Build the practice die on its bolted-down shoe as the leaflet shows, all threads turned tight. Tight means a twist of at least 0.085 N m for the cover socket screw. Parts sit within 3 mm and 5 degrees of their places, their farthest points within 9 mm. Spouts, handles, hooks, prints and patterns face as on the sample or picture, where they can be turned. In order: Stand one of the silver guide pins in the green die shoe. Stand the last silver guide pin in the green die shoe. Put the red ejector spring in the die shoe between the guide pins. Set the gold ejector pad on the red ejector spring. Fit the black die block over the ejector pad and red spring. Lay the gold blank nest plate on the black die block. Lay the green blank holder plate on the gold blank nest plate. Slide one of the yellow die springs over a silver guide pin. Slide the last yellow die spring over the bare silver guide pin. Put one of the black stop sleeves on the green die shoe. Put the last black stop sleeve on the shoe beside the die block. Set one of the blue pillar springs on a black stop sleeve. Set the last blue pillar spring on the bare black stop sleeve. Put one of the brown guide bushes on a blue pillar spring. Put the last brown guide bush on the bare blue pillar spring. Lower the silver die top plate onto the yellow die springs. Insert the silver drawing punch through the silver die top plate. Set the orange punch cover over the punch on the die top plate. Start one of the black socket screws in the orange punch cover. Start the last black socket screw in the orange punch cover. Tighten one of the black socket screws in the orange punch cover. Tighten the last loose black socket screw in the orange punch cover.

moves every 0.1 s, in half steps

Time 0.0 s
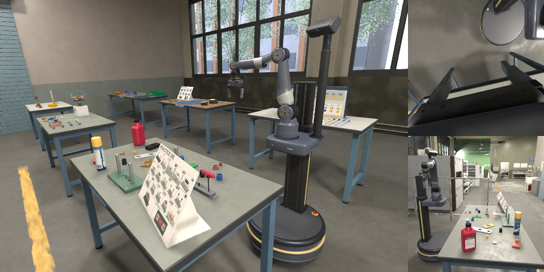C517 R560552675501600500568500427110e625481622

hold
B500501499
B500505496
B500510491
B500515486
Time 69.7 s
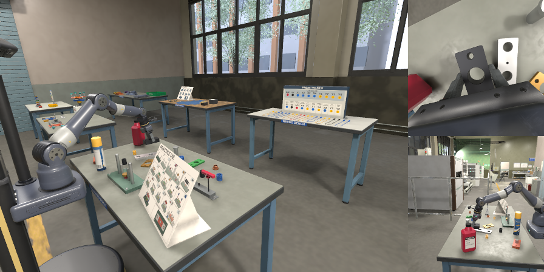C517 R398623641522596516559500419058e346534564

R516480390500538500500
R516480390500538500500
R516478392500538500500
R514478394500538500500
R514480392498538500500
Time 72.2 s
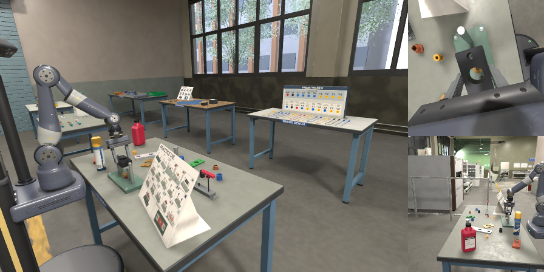C517 R386614525518596480426500433058e323498507

hold
hold
R502506500
R504520502498502500500
R502520500
R500514500
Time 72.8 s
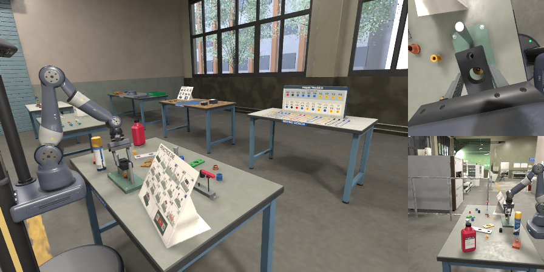C517 R387619526518596479425499434058e327499510

R498520500
R500530500
R500544500
R500550500
R500546500
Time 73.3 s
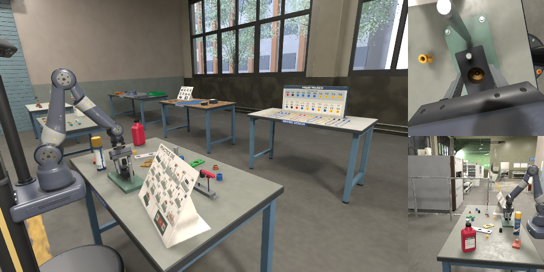C517 R387631526518596479425499433058e337502515

R500536500
R500522500
R500506500
R500498500
hold
hold
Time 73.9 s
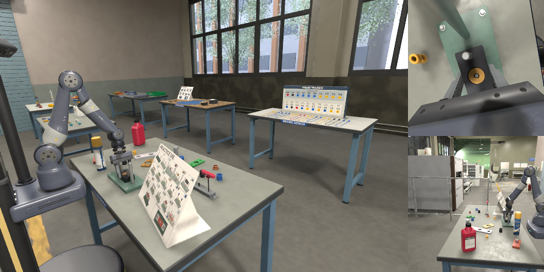C517 R387636526518596479426499433058e342504519

R500494500
R500500498500500500510
R500500498500500500508
hold
hold
R498496498
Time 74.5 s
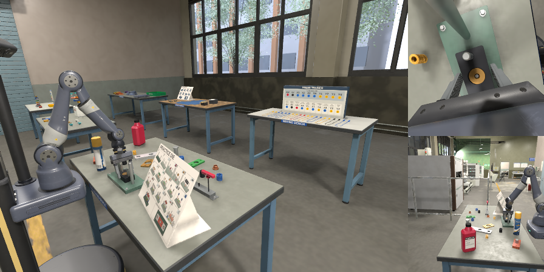C517 R387636526518596479426499433066e342505519

R498474498
R498450500
R500432500
R500424502502502500500
R504422518504510500500
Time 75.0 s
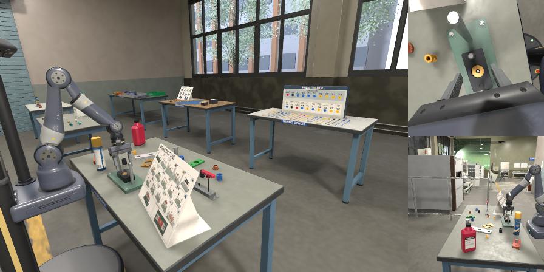C517 R387622526518596479425500434066e331500512

R510434538506518502500
R516472560508526502500
R520510574510532502508
R520532580510536504500
R520538582510536504500
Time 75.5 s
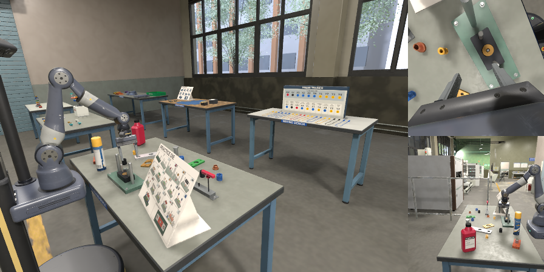C517 R392618542511598483411502455074e335502517

R520538580512536504500
R520536578512536502500
R520536580512536502500
R520536580512536502500
R520536578512534502500
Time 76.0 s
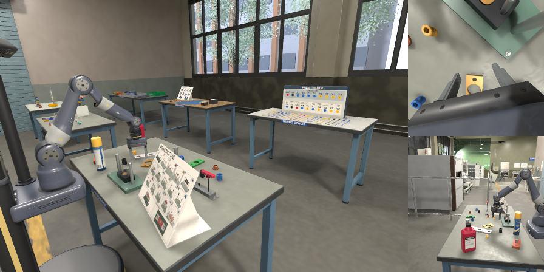C517 R397628564504599490401503488074e348511531

R520534578512534502500
R518532570512532502500
R516528560510528502500
R512518544508520502500
R508512530506514502500
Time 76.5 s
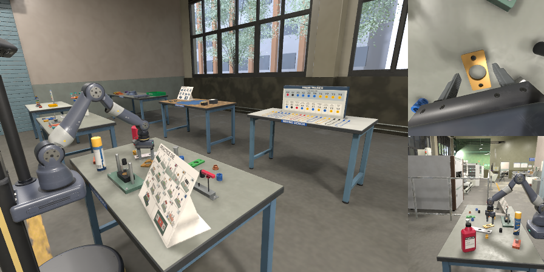C517 R402636582500600498401500516074e355520541

R504506516504508500500
R502504508
hold
R500498500
hold
hold
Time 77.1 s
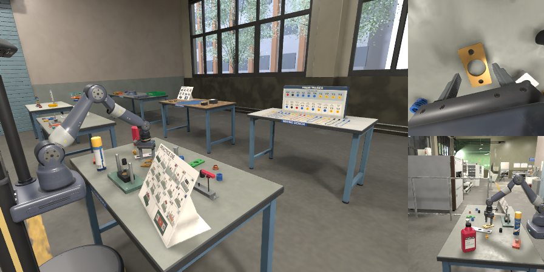C517 R403638585500600499402500519074e356522543

R498512498
R498526500500502500500
R498530500
R500524498
R498516498
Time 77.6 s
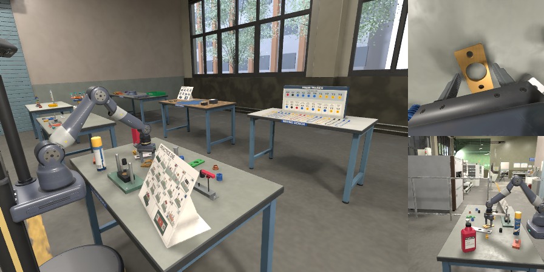C517 R403644585500600499402500520074e358525545

R498510498
hold
hold
R500498498502500500475
hold
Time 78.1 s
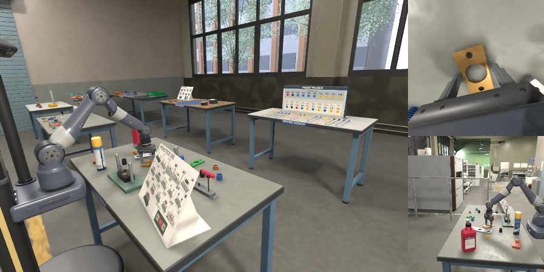C517 R403645585500600500402500520069e359525545

R500498498500500500500
hold
hold
hold
R500494498
R500476498
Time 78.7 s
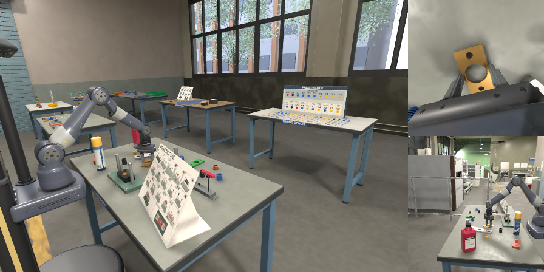C517 R403644585500600499402500520058e359525545

R498452498
R498432496500498500500
R496422490500494500500
R490432464500484500500
R482450436500472500500
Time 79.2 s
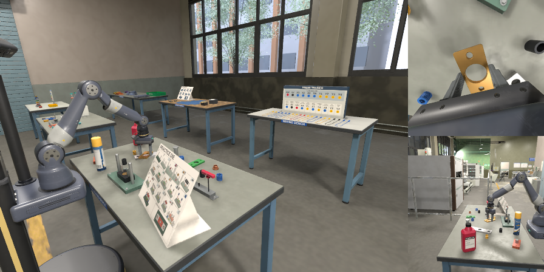C517 R401628580500600499401500511058e352517538

R480466422500466500500
R480474422500466500500
R478478420500466500500
R476478420500466500500
R478476420500464500500
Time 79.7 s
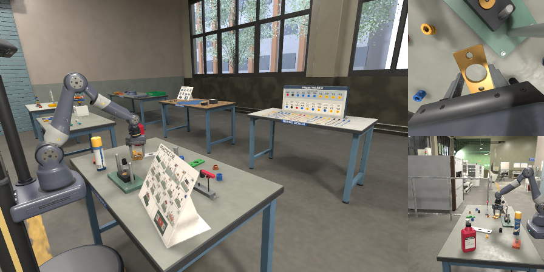C517 R395621559500600500402500478058e344507524

R478476420498464500500
R478478422498464500500
R478478422500464500500
R478476420500464500500
R478478424500466500500
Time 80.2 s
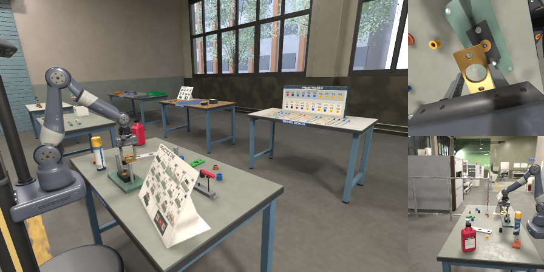C517 R389616537500600500415500447058e333500512

R480484432500470500500
R486492444498476500500
R492504464498484500500
R496516480500492500500
R496516492500496500500
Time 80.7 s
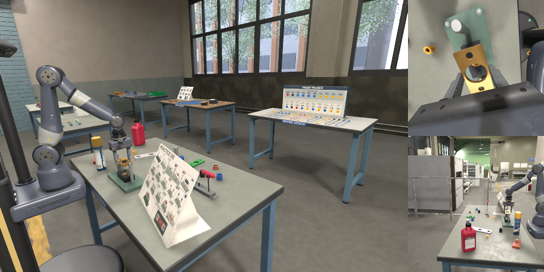C517 R386617526500600500425500434058e329498506

R498508498
R500502500
hold
hold
hold
R502510500
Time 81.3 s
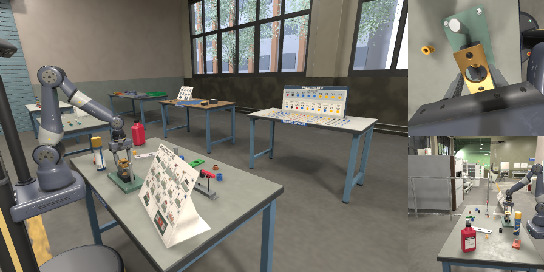C517 R386618526500600500426500433058e330499507

R502520500
R500520500
R500516500
R500526500
R500536498
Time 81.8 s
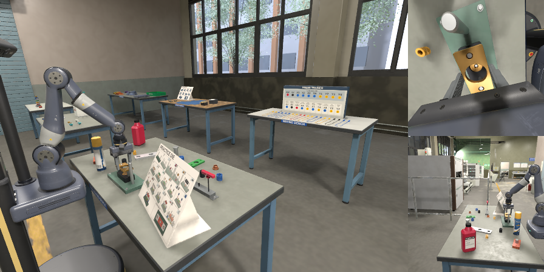C517 R386625527500600500426500433058e335500509

R500540500
R500536500
R498524500
R498512498
hold
